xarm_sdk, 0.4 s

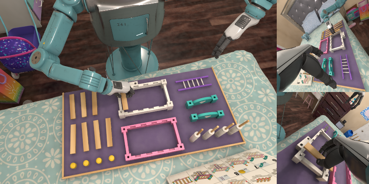R 533 -94 102, 0 -1 -100, -1 100 -1, 20, tips 16 30 124, 24 65 125, 6 65 125. L 488 341 288, 0 0 -100, -54 84 0, 96, tips 15 12 123, 24 -105 124, 6 -106 125. Base. Camera 916 -65 876, -45 5 -89, 18 98 -3
right.set_servo_cartesian([532.8, -93.8, 101.5, -179.7, -0.2, -179.5])
right.set_gripper_position(175)
right.move_thumb(15.6, 30.1, 123.7)
right.move_index(24.1, 64.8, 125.1)
right.move_middle(6.5, 64.7, 125.2)
left.set_servo_cartesian([488.5, 340.7, 287.5, 179.9, 0.2, -147.5])
left.set_gripper_position(850)
left.move_thumb(15.1, 12.0, 123.1)
left.move_index(24.0, -105.4, 124.4)
left.move_middle(6.2, -106.2, 125.3)
base.move(0.0, 0.0, 0.0)

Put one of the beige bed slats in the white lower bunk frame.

right.set_servo_cartesian([538.7, -76.8, 76.2, -180.0, 0.2, -180.3])
right.set_gripper_position(45)
right.move_thumb(16.5, 39.8, 121.1)
right.move_index(23.5, 60.3, 124.0)
right.move_middle(6.1, 60.3, 123.3)
left.set_servo_cartesian([488.5, 340.7, 287.6, 179.9, 0.2, -147.5])
left.move_index(23.2, -105.7, 124.2)
left.move_middle(5.7, -106.2, 125.3)
